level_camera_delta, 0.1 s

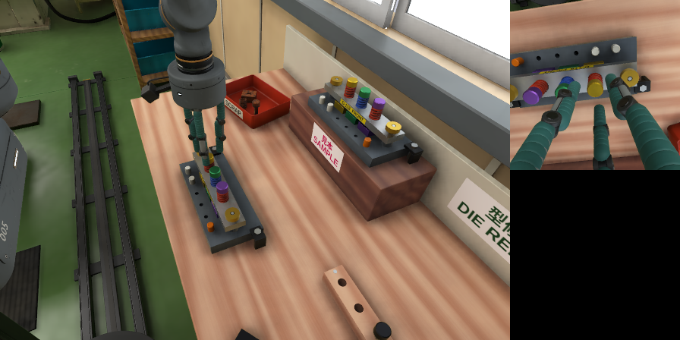R -101 461 525, 0 100 1, -85 0 53, 42. Base. Camera 580, 1 70 71, 100 -1 0

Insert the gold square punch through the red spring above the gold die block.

R500464500500500500528 B500500500
